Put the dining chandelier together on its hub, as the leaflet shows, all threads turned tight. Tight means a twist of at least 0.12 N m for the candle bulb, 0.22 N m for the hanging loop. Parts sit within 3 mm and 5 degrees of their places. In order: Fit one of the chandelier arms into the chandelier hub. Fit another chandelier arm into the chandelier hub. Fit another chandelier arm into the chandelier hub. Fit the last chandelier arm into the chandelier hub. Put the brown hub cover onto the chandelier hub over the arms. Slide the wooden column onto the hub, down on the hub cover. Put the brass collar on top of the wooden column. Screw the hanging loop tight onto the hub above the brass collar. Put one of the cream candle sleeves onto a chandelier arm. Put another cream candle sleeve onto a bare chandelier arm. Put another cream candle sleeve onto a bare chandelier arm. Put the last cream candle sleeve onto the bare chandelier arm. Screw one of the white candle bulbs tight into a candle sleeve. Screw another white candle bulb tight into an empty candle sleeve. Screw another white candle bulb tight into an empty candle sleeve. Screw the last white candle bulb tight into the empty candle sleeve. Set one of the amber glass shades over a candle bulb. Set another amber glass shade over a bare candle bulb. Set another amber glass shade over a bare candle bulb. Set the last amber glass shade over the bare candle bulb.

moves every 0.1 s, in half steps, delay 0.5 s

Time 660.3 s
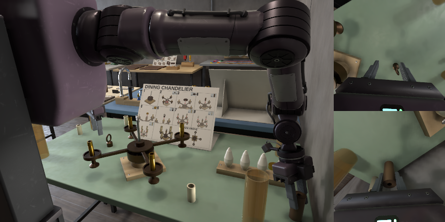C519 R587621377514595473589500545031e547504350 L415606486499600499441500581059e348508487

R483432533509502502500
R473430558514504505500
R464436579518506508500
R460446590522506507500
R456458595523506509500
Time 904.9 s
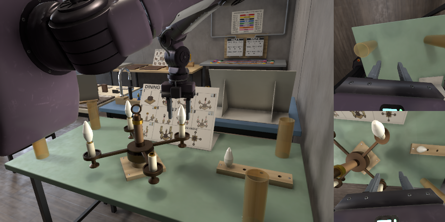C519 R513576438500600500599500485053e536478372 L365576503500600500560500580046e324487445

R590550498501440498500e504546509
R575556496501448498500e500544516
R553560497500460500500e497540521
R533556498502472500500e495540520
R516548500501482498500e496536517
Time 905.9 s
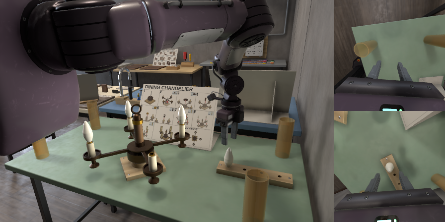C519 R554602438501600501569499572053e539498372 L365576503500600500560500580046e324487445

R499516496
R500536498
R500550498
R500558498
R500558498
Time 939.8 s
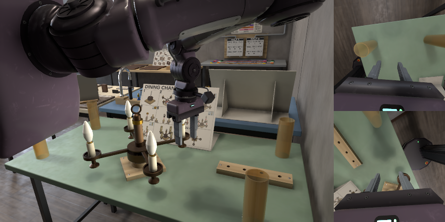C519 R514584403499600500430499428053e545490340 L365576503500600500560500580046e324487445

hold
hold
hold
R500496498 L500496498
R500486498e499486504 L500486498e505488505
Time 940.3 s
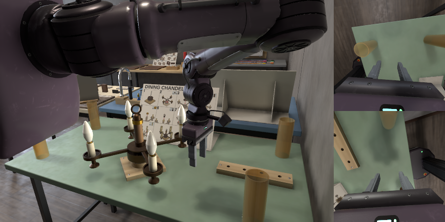C519 R520597402500600499442499419053e545497340 L365576503500600500560500580046e324487445

R500470498e499468504 L500470498e505470505
R500456498e499456504 L499454496e505456505
R500450498e499454504 L499448496e505452503
R498448499e501454504 L500448498e507454502
R498456499e501460504 L500456498e507462504
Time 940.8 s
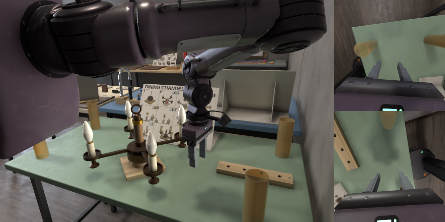C519 R520595402500600500442500419053e545496340 L365573503500600500561500580046e324486445

R500468498e499464506 L500468498e505466505
R500484498e500472508 L499484496e506474507
Re500484510
hold
hold
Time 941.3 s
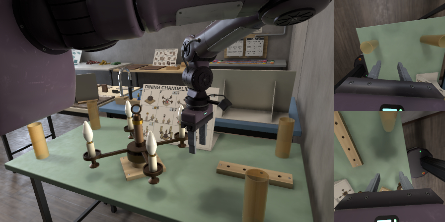C519 R520583402500600500442500419053e545485340 L365562503500600500561500580046e324474445

hold
L488510486500502500531
L475526475
L462542462500504500500
L452550454500506500500
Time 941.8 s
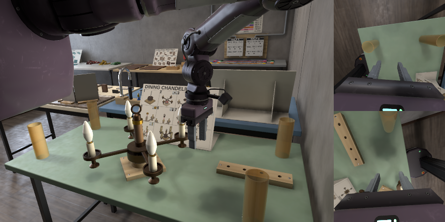C519 R520581402500600500442500419053e545481340 L365560503500600500560500580046e324472445

L444558448502508500500
L443564444502508500500
L451564450500508498500
L461558460500508498500
L475550473e489522488
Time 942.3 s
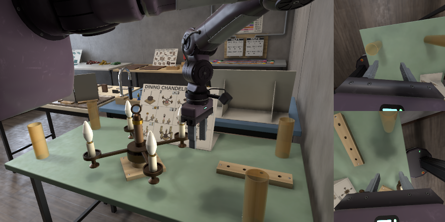C519 R520581402500600500442500419053e545481340 L358568496499600500563501578076e316476440

L486538485e495520497
L494520493
hold
L501498498500502500500
hold
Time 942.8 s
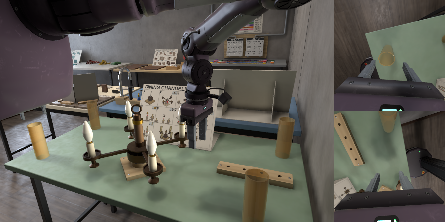C519 R519581402500600500442500419053e545481341 L346585485501600500568500573077e307483431

hold
hold
L500498498
hold
L501496498
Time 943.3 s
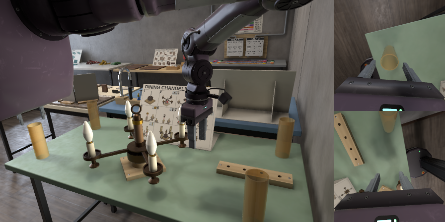C519 R519581402500600500442500419053e545481341 L345588484500600500569500573077e307485430

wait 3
L500516498502500501500
L499536496
L499550496
L500554498e519522520
L500546498
L500534498
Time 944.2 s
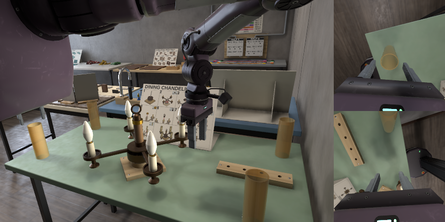C519 R519581402500600500442500419053e545481341 L346589484500600500569500573077e307485431

hold
L499502496
hold
hold
L500498498500500500473
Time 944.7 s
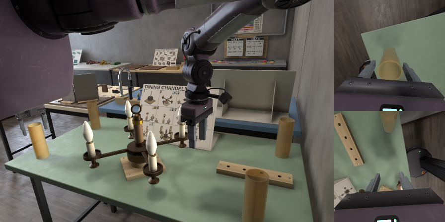C519 R520581402500600499442500419053e545481341 L345602484500600501569500573077e310489435

hold
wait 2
L501498498
hold
L501496498
L500486498
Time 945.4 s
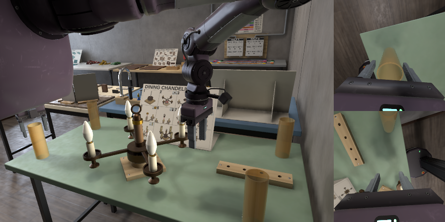C519 R519581402500600499442500419053e545481341 L345602484500600501569500573077e310489435

L500470498
L500450498500498500504
L503434497
L510418491
L521408485
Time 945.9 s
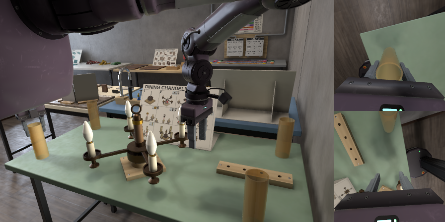C519 R519581402500600499442500419053e545481341 L345601484500600501569500573057e310489434

L535410477
L550416469
L565426461
L573436455
L579446452e518480524
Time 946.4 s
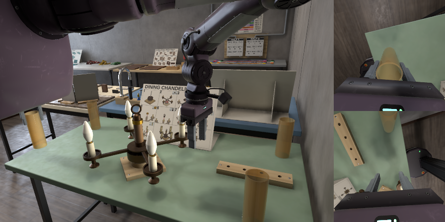C519 R519581402500600499442500419053e545481341 L349580482500600501568500573057e305485429

L582454449500502498500e526470531
L582454449e538454536
L582454447e542442537
L580454449e548436536
L582456449e558432535
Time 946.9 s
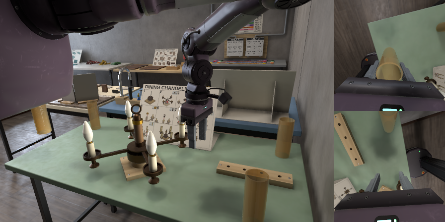C519 R520581402500600499442500419053e545481341 L365564472500600501568500573057e307482430

L582456449e566434533
L580454449e567440529
L582454449500500498500e573436521
L582456449e576440516
L578456450e575452512
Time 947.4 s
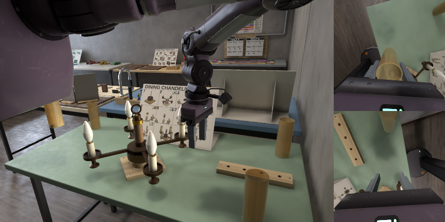C519 R520581402500600499442500419053e545481341 L388552459500600501569499573057e318466439

L577458452e573464513
L568470459e569474512
L555486466e558484510
R498498499 L532502478e537496509
L510512489e516504508
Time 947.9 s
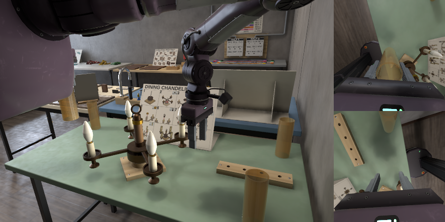C519 R520581402500600499442500419053e545481341 L410540445500600501568499573057e338450445

L499514496500498498500e508506506
L498512499
hold
hold
hold
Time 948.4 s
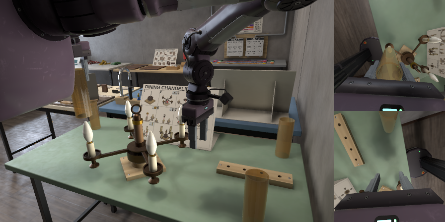C519 R520581402500600500442500419053e545481340 L423539438501600501568499573057e351447447

L496506499
L494516499
L496530499
L496544499
L498558499
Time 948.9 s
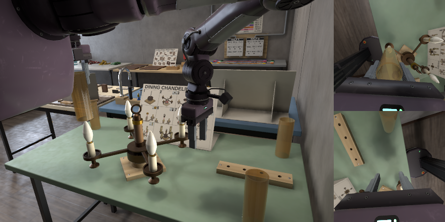C519 R520581402500600500442500419053e545481340 L423540438501600501568499573057e352447448

L500566498
L500572498e527534518
L498574499e527532516
L498568499
L498556499
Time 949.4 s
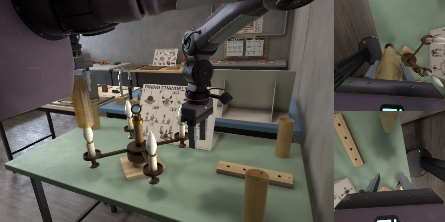C519 R520581402500600500442500419053e545481340 L422550438501600500568499573057e354452451

L496538499
L498522499
L498514499
L498510499
hold
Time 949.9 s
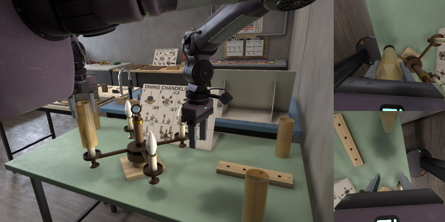C519 R520581402500600500442500419053e545481340 L423570438501600500568499573057e361462456

hold
hold
hold
hold
L496498499
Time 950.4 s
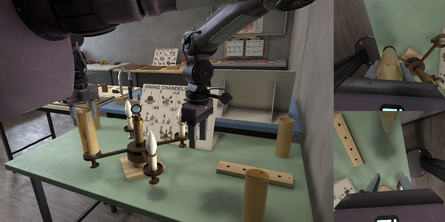C519 R520581402500600500442500419053e545481340 L423574438501600500568499573057e362465457

hold
L496498499
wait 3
L498502499
L497506497
L497508497
L498510499
L498510499
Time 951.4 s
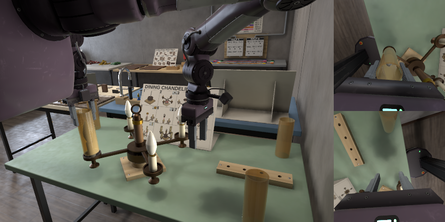C519 R520581402500600500442500419053e545481340 L423574438501600501568499573057e362465456

L498510499
L498508499
L498508499
hold
L498498499
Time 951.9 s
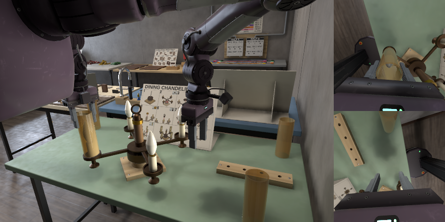C519 R520581402500600500442500419053e545481340 L423577438501600500568499573057e363467457

hold
hold
hold
hold
hold
R498498499500500500524 L498500499500500500520
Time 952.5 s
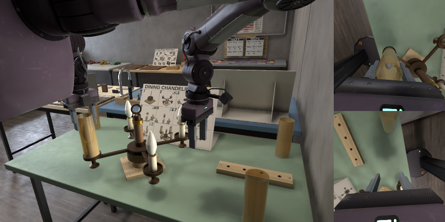C519 R520581402500600500442500419053e545481340 L423578438501600501568499573057e363468457

hold
hold
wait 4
R508498490500496500500 L498492499
R523500478500492500500 L498482499
R538500464500486500500 L498466499
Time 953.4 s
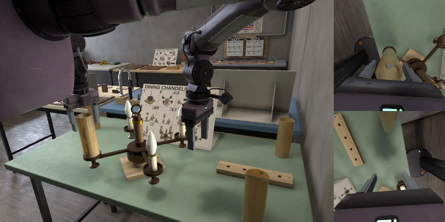C519 R520581402500600499442499419077e545481340 L423578438501600500568499573077e363468457

R550500453502476500500 L497452497
R562500443502470500500 L490438502500498500500
R569502436500466498500 L480428511500494500500
R573502435500462498500 L457446533500486500500e437472480
R573502437500462500500 L431480554500476500500e421492480
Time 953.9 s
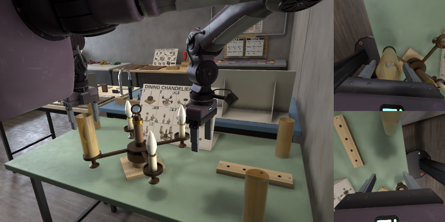C519 R525582398500600499447499415077e545483334 L423574438501600500568499573077e362466457

R567504444500466500500e482508453 L417502564500468500500
R556510451500470498500e486500468 L415512566500464500500
R538520464500478498500 L415516566500462500500
R524526480500486498500 L417516566500462500500
R512520489500492500500 L419514565500464502500
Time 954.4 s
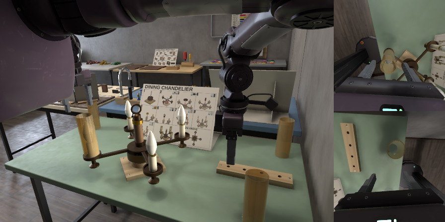C519 R545583381499600500476500403077e539489312 L414561445501600501560499580077e347459452

L417514564500464502500
L417516564500464500500e455534476
L415516564500462500500
L417514564500462500500
R498498499 L417514564500464502500
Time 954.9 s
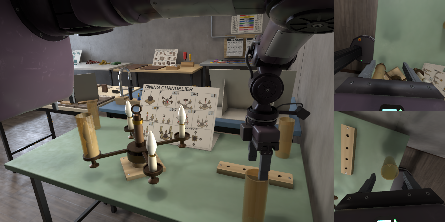C519 R555588373500600500495500400077e537489308 L390565465501600501525499597077e326466445

L419516563500464502500
L419514565500464500500
L419514565500464500500
L421514563500464502500
L426512557502468501500
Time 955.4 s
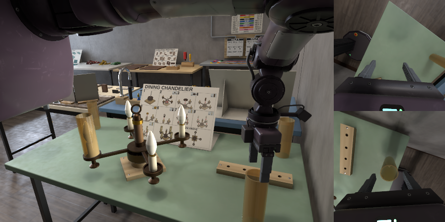C519 R554588373500600500495500400077e537489308 L370569481500600500494500600077e315473439

L434510551502474500500
L443510543500480500500
L453506536500486502500e516514517
L470504522
L487502507
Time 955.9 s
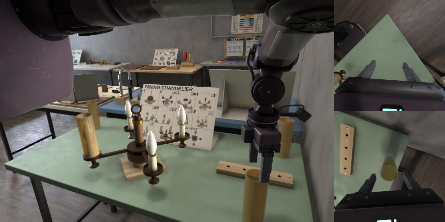C519 R554588373500600500495500400077e537489308 L348573499500600500461500592077e315476439

L498498500502500500500
hold
hold
hold
hold
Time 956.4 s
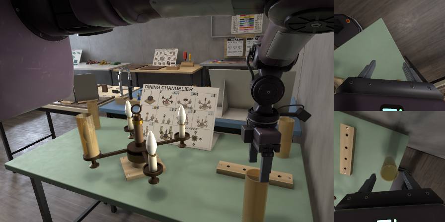C519 R554588373500600500495500400077e537489308 L338575507500600499451500587077e317479441

R498500500 L501500498
hold
R498498499
hold
hold
R500518498 L500498498
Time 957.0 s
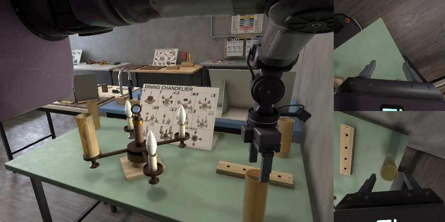C519 R554588373500600500494500400077e537489308 L338575507500600500451500587077e317479441

R499536496
R499548496
R499552496
R498546499
R500532498
R500516498
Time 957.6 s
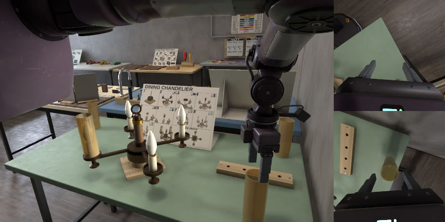C519 R554591373500600500494500400077e538489309 L338575507500600500451500587077e317479441

hold
hold
hold
R500498498500500500474
hold
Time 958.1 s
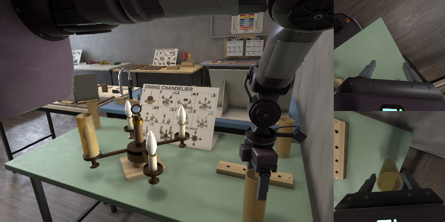C519 R554602373500600500495500400077e540488315 L338575507500600500451500587077e317479441

hold
hold
hold
hold
R500496498
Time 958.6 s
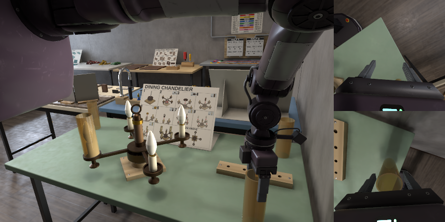C519 R554602373500600500494500400077e540488315 L338575507500600500451500587077e317479441

R498486499502500500493
R496472501502500500504
R492456510506500501500
R486442526513500503500
R475436547522500505500
R464434564529500507500
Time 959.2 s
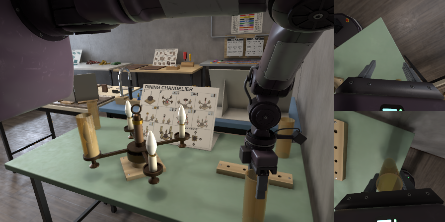C519 R554602373500600500495500400057e540488314 L338575507500600500451500587077e317479441

R459432574531500511500
R455434577533500510500
R451434576531500509500
R447432569529500509500
R443430561525500508500
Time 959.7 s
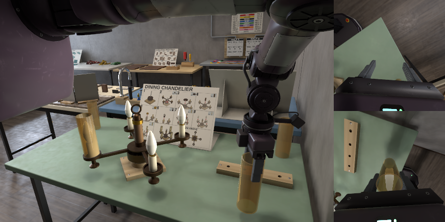C519 R550588381497599513494513401057e536489305 L338575507500600500451500587077e317479441

R440428556518500506500
R435430547511500503500
R431430540
R427432530498500499500
R425432521491500498500
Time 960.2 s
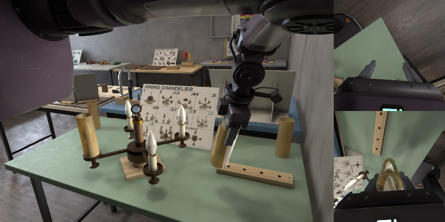C519 R535568403488590542492541409057e533490302 L338575507500600500451500587077e317479441

R424434508485500498500
R422436501480498495500
R418438493474498494500e531444618
R415442488469500493500e518418632
R418452483467500490500e496392633
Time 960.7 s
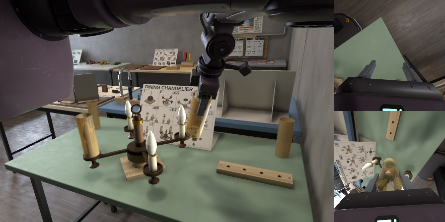C519 R518551413488589544491543410057e538487310 L338575507500600500451500587077e317479441

R420468476465500490500e475388624
R435496479469500493500e465410599
R453522483478500495500e466438572
R476530487489500497500e478466543
R496524493e490486517
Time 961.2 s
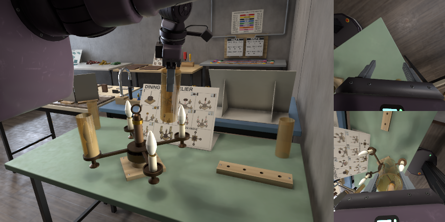C519 R496535412493597523494522403057e544469341 L338575507500600500451500587077e317479441

R501516496e496492507
R501510496500500502500e495492503
hold
R500500498
hold
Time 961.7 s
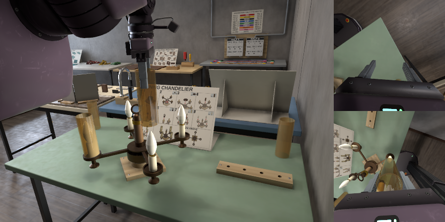C519 R483537409500600502495502400057e537454358 L338576508500600500451500587077e317479441

hold
hold
hold
R503498495
R503498495
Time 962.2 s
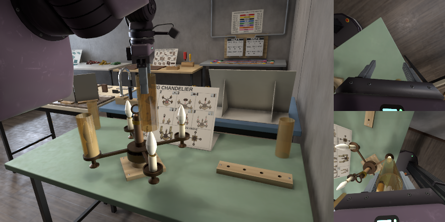C519 R483539409499600502494502400057e537453358 L338575507500600500451500587077e317479441

hold
R501498496
hold
hold
R501508498
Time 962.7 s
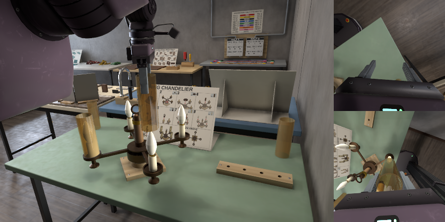C519 R484540409499600502494502400057e537454357 L338575507500600500451500587077e317479441

R501518498498500500500
R501530498
R501542498
R501556498
R500568498
R500574498e502526533
R501574498e498526533
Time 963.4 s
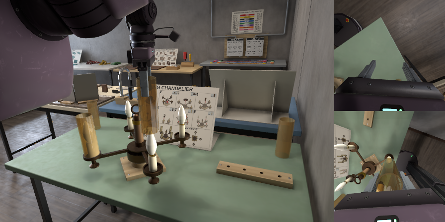C519 R484544409499600501495501400057e537455359 L338575507500600500451500587077e317479441

R501566498
R499556496e502538524
R500538498e504536516
R501524498e502526510
R501514498e501516506
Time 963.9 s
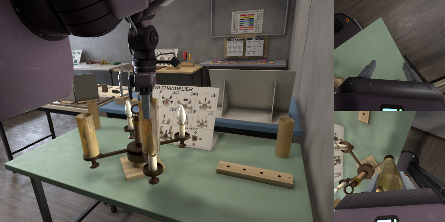C519 R484564409499600501494501400057e537462367 L338575508500600500451500587077e317479441

R501508496
R501504496
hold
hold
hold
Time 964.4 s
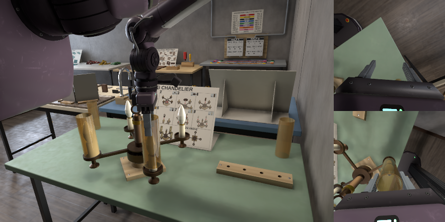C519 R483573409499600501494501400057e538470371 L338575507500600500451500587077e317479441

R500498498
R500502500
R500506500
R500508498
R499510496
R501510496
R501508498
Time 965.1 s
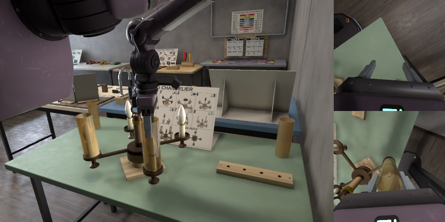C519 R483574409499600501494501400057e538471371 L338575507500600500451500587077e317479441

R501508498
R501508498
hold
hold
R501502498500500500520
